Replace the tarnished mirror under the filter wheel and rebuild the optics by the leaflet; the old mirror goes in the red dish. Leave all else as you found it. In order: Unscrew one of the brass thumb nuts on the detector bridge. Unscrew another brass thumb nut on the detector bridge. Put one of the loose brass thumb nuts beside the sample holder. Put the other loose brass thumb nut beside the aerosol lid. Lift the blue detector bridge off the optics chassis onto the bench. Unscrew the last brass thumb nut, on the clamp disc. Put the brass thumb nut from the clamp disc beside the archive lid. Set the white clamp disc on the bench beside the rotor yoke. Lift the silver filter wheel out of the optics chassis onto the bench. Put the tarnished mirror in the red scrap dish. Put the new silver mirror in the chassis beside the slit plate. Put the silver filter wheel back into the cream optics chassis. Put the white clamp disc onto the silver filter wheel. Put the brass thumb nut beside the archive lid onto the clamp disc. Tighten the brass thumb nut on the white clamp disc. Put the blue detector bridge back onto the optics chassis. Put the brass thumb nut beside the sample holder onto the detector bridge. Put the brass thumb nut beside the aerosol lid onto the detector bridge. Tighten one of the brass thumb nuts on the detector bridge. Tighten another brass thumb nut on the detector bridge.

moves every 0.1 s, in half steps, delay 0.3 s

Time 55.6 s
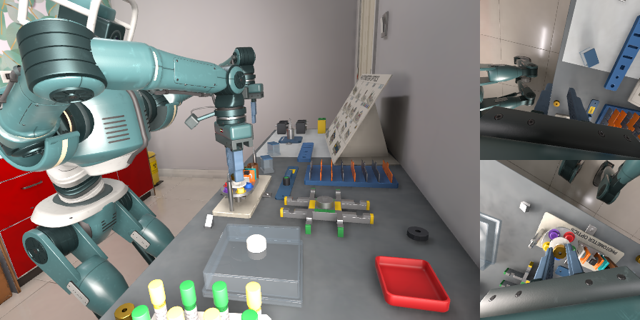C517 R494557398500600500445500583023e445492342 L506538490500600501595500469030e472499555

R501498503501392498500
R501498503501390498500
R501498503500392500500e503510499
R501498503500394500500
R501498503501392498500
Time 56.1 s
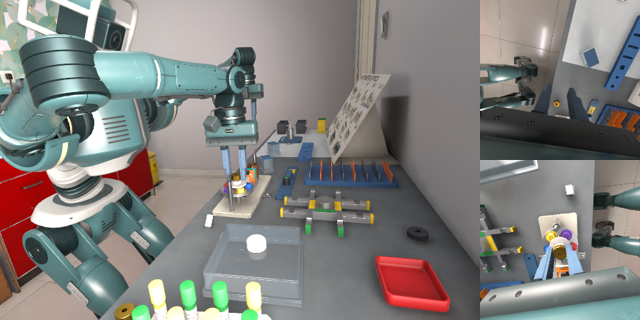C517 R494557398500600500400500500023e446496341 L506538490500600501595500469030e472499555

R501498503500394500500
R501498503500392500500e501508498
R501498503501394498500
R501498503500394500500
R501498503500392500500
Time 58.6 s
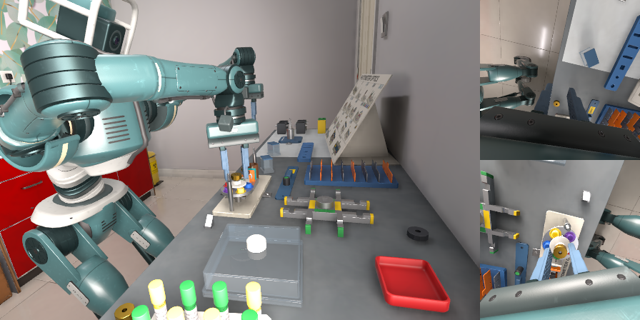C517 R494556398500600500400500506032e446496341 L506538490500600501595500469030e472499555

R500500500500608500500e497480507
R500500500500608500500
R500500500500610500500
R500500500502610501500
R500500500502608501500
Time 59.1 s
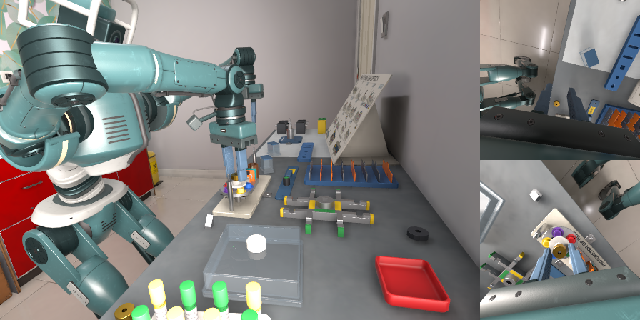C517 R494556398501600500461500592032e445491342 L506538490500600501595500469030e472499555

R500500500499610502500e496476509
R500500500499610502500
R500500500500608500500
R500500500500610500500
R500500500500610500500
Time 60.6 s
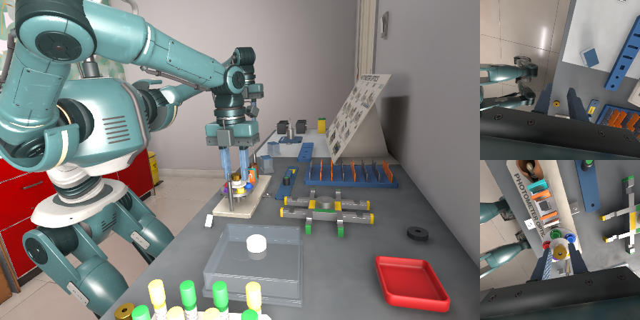C517 R494557398501600500591499459032e442477349 L506538490500600501595500469030e472499555

hold
hold
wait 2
R500500500500476500500
R500500500500434500500
R500498500500402500500
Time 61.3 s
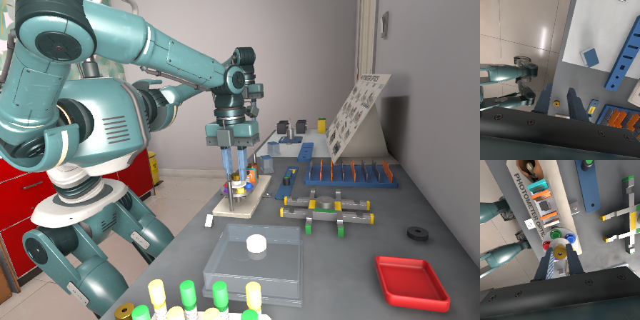C517 R494557398501600500591499459024e442478349 L506538490500600501595500469030e472499555

R500498500500392500500e505520487
R500498500500390500500
R500498500500390500500
R502498501500390500500
R502498501501392498500
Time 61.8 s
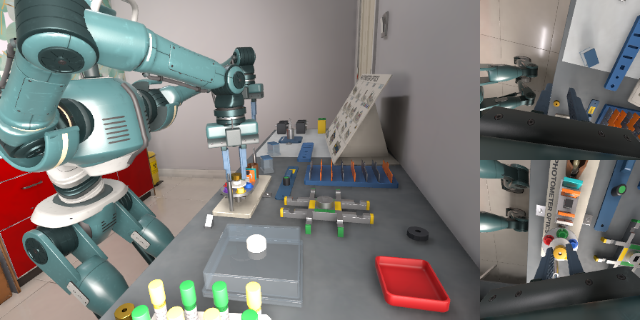C517 R494557398500600500592500538024e443483346 L506538490500600500595500469030e472499555

R502498501501392498500e503516493
R502498501499390497500
R502498501501390498500
R502498501501392498500
R504498501501392498500
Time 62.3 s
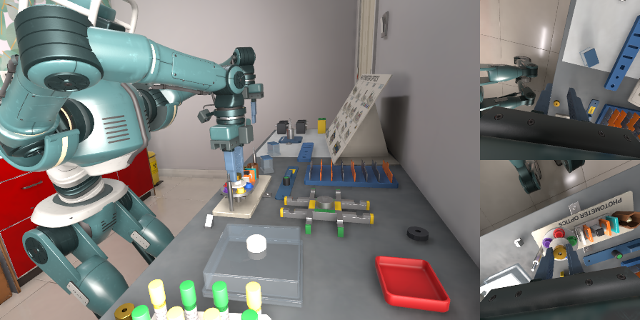C517 R494557398500600500517500598024e444488343 L506538490500600501595500469030e472499555

R504498501501390498500e501512496
R504498501501390498500
R503498503501390498500
R501498503501390498500
R501498503501390498500
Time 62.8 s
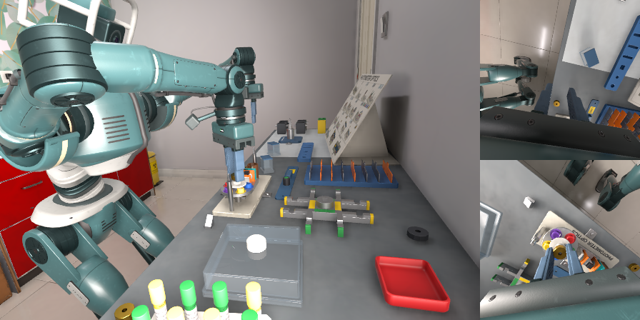C517 R494557397500600500434500575024e445493341 L505538490500600501595500469030e472499555

R501498503501390498500e503510499
R501498503501390498500
R501498503501390498500
R501498503501390498500
R501498503501390498500
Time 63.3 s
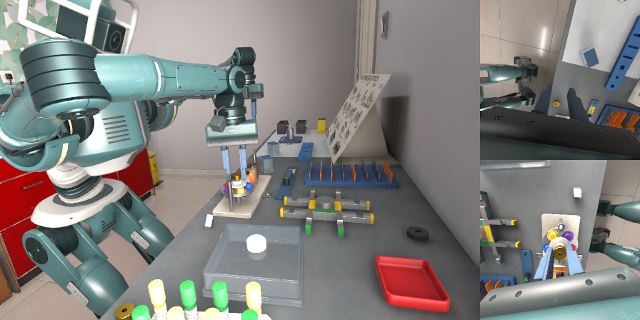C517 R494557397500600500401500484024e446497340 L506538490500600501595500469030e472499555

R501498503501390498500e501506498
R499498502501392498500
R499498502500390500500
R499498502500390500500
R499498502500390500500
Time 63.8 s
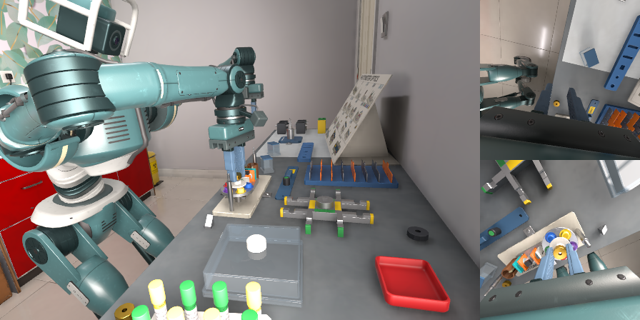C517 R494557398500600500470500405024e446500340 L506538490500600501595500469030e472499555

R499498502500414500510
R500498500500458500509
hold
hold
R500500500500524500500e499492502
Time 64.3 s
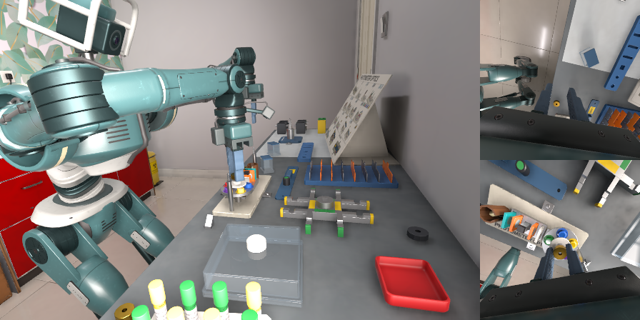C517 R494556398500600500546500411033e447503340 L505538490500600501595500469030e472499555

R500500500500566500500
R500500500502598501500
R500500500502608501500
R500500500500610500500e496482500
R499500502500610500500
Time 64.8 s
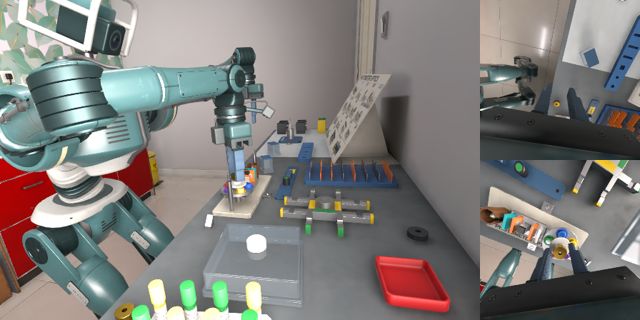C517 R494556398500600500517500401033e447502340 L506538490500600500595500469030e472499555

R499500502500610500500
R498500499502610501500
R500500500502608501500
R500500500502608501500
R500500500500610500500e498482506
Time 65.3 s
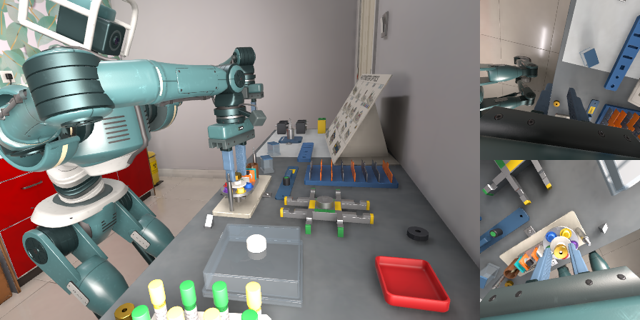C517 R494556398500600500420500441033e446499340 L506538490500600501595500469030e472499555

R501500498499610502500
R500500500499610502500
R500500500500610500500
R500500500500610500500e495480502
R500500500500610500500
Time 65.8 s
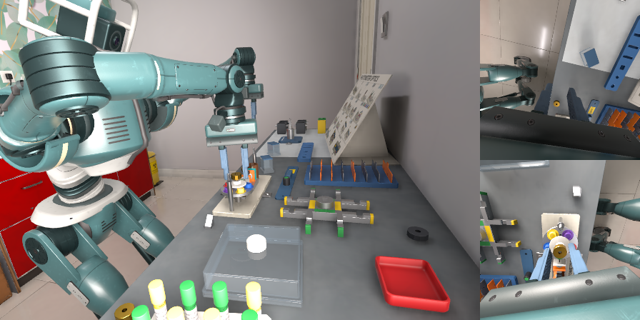C517 R494556398500600500406500535033e445495341 L506538490500600501595500469030e472499555

R500500500500608500500
R500500500502610501500
R500500500500610500500
R500500500500608500500e494476509
R499500502500608500500
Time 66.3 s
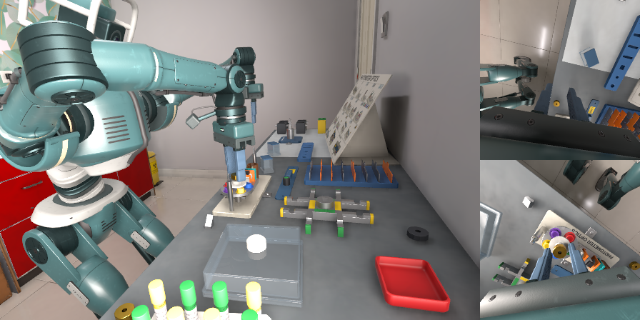C517 R494556398500600500480500598033e445491342 L506538490500600501595500469030e472499555

R500498500500610500500
R500500500500610500500
R500500500500610500500
R500500500502610501500
R500500500502608501500
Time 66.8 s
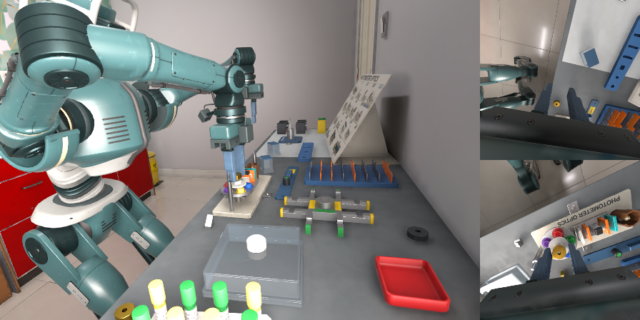C517 R494556398500600500564500577033e443485344 L506538490500600501595500469030e472499555

R500500500499608502500e495472517
R500500500499610502500
R500500500500586500500
R500500500500542500500
R500500500
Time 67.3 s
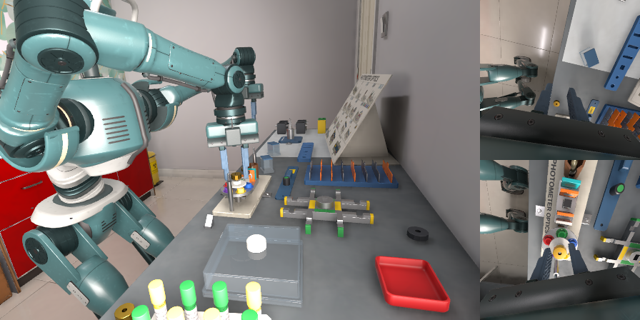C517 R494556398500600500597500476033e442479348 L506538490500600500595500469030e472499555

hold
hold
R500500500500500500467
hold
hold
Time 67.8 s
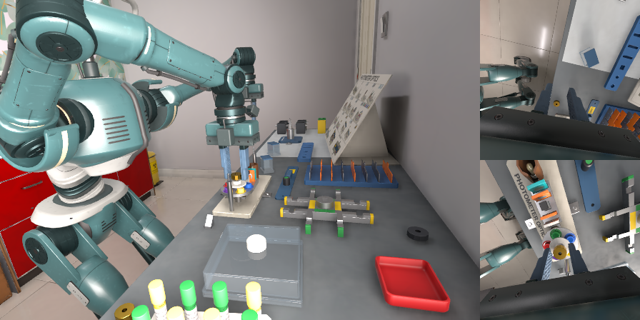C517 R494556398500600500591500459033e442478349 L506538490500600501595500469030e472499555

hold
hold
hold
R500500500500476500500
R500500500500432500500
R500500500500402500500
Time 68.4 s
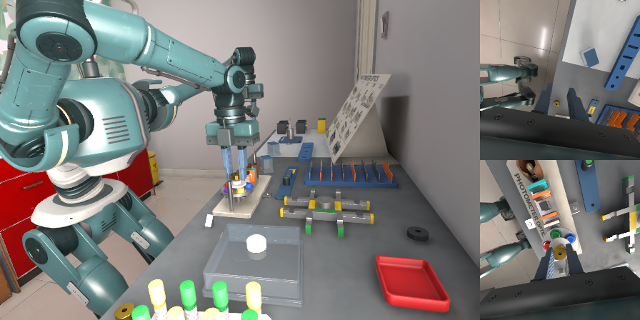C517 R494556398500600500592500460023e442478349 L506538490500600501595500469030e472499555

R500500500500392500500
R500500500500392500500
R500500500500390500500e503518488
R502500501500390500500
R502500501501390498500
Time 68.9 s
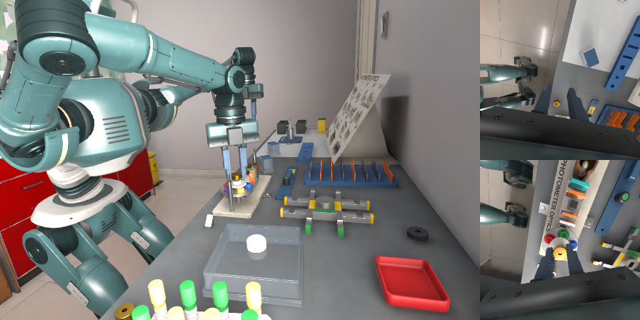C517 R494556398500600500593500538023e443484345 L506538490500600500595500469030e472499555

R502500501501392498500
R502500501501390498500
R502500501501390498500e502514494
R502498501501390498500
R504498501501390498500
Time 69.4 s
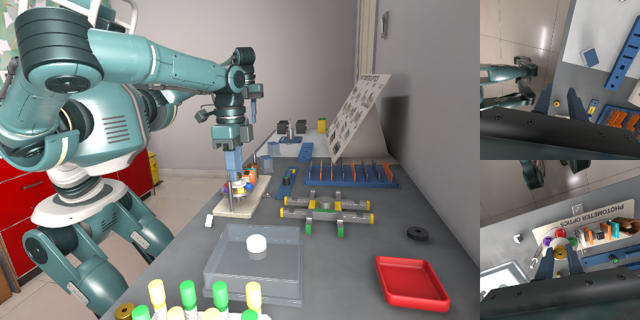C517 R494556398500600500517500598023e444489342 L505538490500600501595500469030e472499555

R504498501501390498500
R504498501501392498500
R503498503501392498500e501512496
R503498503501390498500
R501498503501390498500
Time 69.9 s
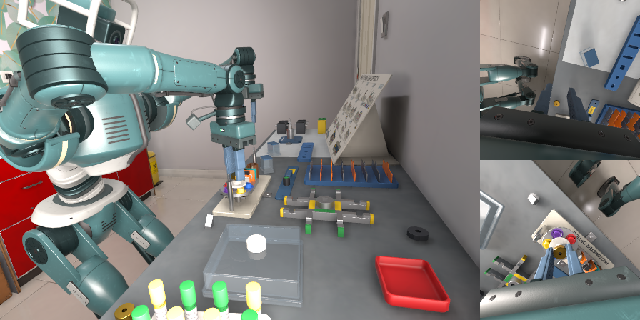C517 R494556397500600500420500561023e445494341 L506538490500600501595500469030e472499555

R501498503501390498500
R501498503501390498500e503510499
R501498503501390498500
R501498503501390498500
R501498503501392498500
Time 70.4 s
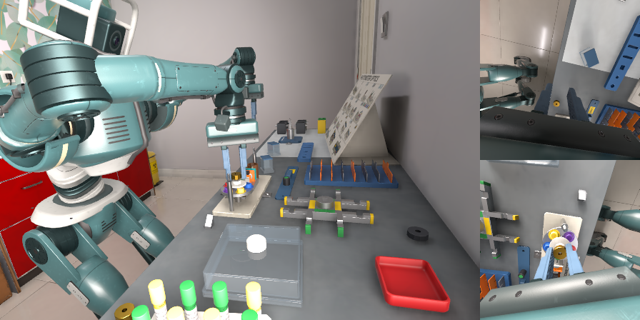C517 R494556397500600500406500465023e446497340 L506538490500600501595500469030e472499555

R501498503501392498500e501508498
R499498502500390500500
R499498502500390500500
R499498502500390500500
R499498502500390500500
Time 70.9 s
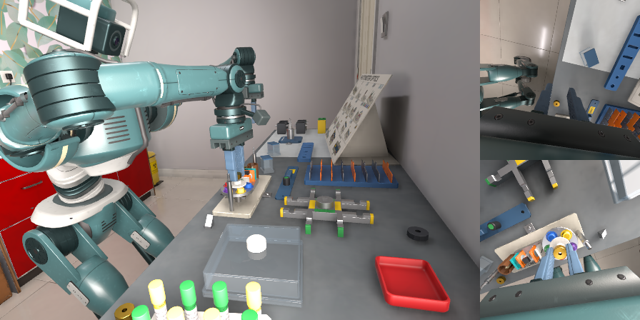C517 R494556398500600500479500402023e446501340 L506538490500600501595500469030e472499555

R499498502500414500510e502504501
R500498500500456500509
hold
hold
R500502500500526500500
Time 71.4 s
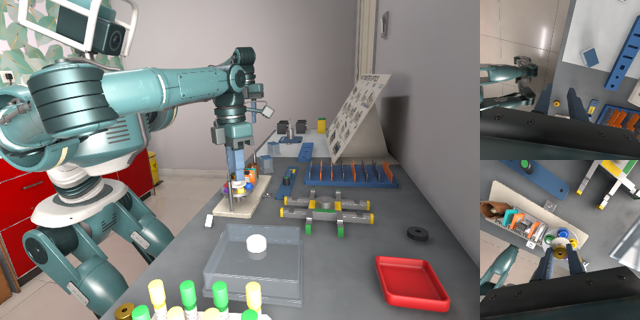C517 R494556398500600500547500412032e447503340 L505538490500600500595500469030e472499555

R500502500500568500500
R500500500502598501500
R500500500502608501500e497486501
R500500500500610500500
R500498500500608500500
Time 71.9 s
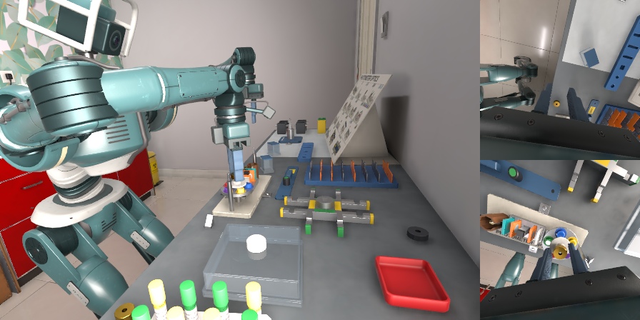C517 R494556398500600500497500400032e447502340 L506538490500600501595500469030e472499555

R499500502500610500500
R500500500500610500500
R498500499502608501500e497482503
R498500499502610501500
R500500500500610500500
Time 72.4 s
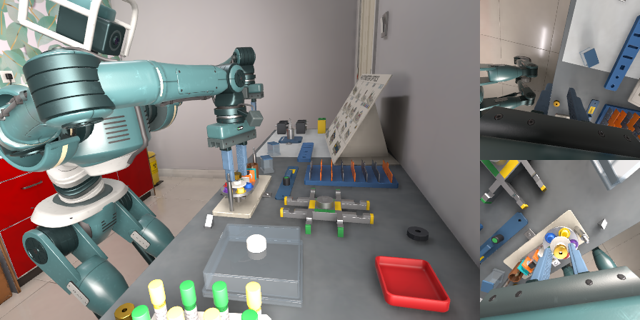C517 R494556398500600500414500449032e446499340 L506538490500600501595500469030e472499555

R500500500500610500500
R500500500500608500500
R500500500502610501500
R500500500502610501500e498482506
R501500498500610500500
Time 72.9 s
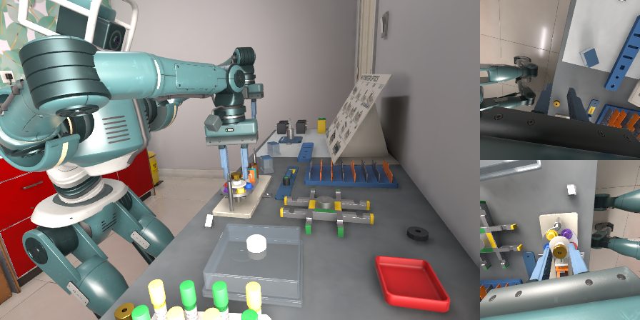C517 R494556398500600500407500535032e445495341 L506538490500600501595500469030e472499555

R500498500500608500500
R500500500499608502500
R500500500500610500500
R500500500500608500500e496478509
R500500500502608501500
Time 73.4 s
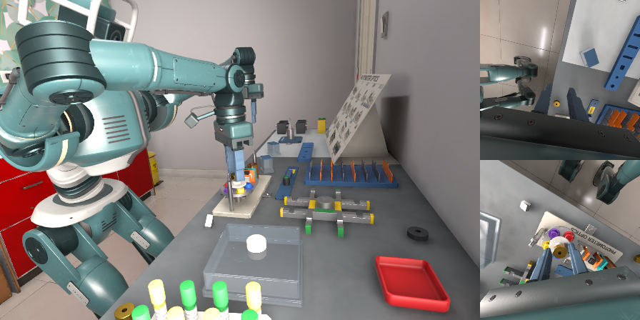C517 R494556398500600500490500600032e445491342 L506538490500600501595500469030e472499555

R502500501502610501500
R500500500500610500500
R500500500499610502500
R499500502499608502500e495474513
R500500500500610500500
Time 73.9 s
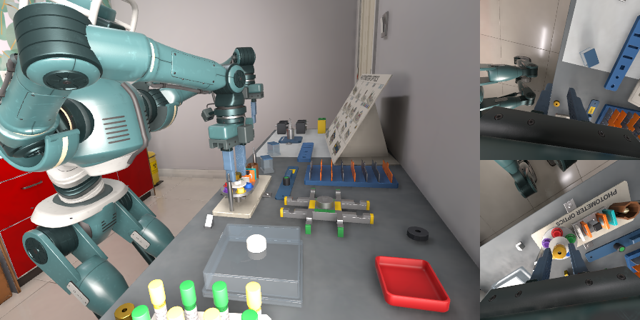C517 R494556398500600500572499569032e444486344 L506538490500600501595500469030e472499555

R498500499500610500500
R498500499500610500500
R500500500500584500500
R500500500500542500500
hold
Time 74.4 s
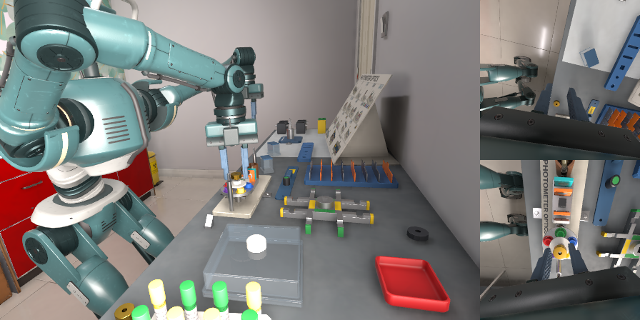C517 R494556398500600500597500476032e442479347 L506538490500600501595500469030e472499555

hold
hold
R500500500500500500468
hold
hold
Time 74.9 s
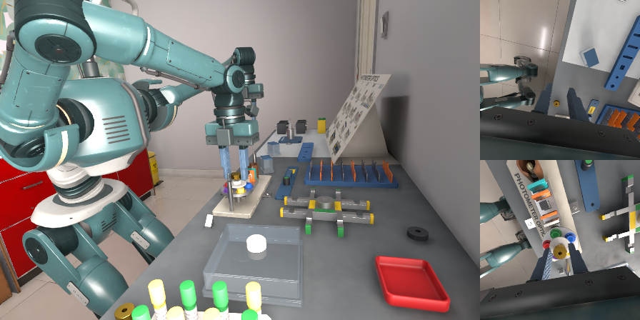C517 R494556398501600500591499459032e442478348 L506538490500600501595500469030e472499555

hold
R500500500500476500500
R500500500500432500500
R500500500500402500500
R500500500500394500500e504520489
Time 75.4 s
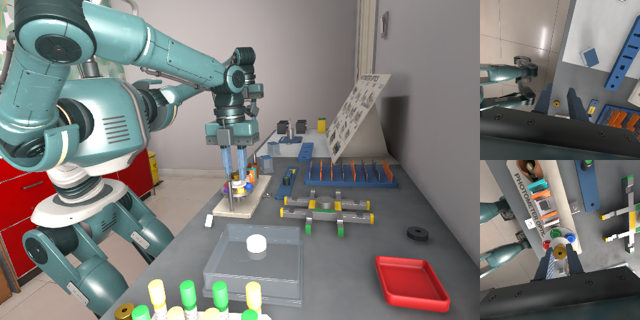C517 R494556398501600500594499465024e442479348 L506538490500600500595500469030e472499555

R500500500500392500500
R500498500500390500500
R502498501500390500500
R502498501501392498500
R502498501501392498500e503516493
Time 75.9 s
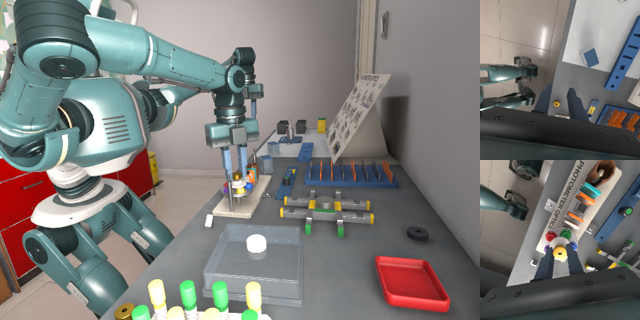C517 R494556398500600500577500564024e443485344 L506538490500600501595500469030e472499555

R502498501501392498500
R502498501501390498500
R502498501501390498500
R502498501501390498500
R502498501501392498500e501510496
